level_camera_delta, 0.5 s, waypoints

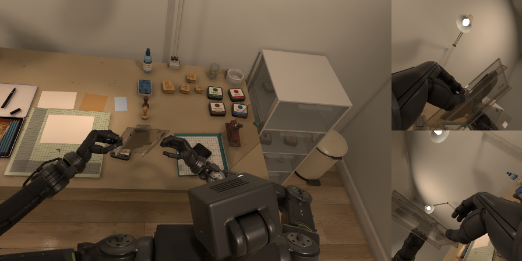R 24 741 512, -93 -27 -24, -19 -21 96, 24, tips 13 21 105, 18 57 105, 3 58 105, -10 58 102, -23 60 92. L -113 670 472, 95 16 28, 20 37 -91, 0, tips 13 -30 103, 18 -41 105, 2 -41 103, -11 -39 102, -23 -39 91. Camera 979, 13 77 62, 99 -16 0

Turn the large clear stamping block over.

R474494500505495502499i500500499m500499500r500501500l500500500 L500500500500500500500t499476489i497524486m502506497r501503498l500500500
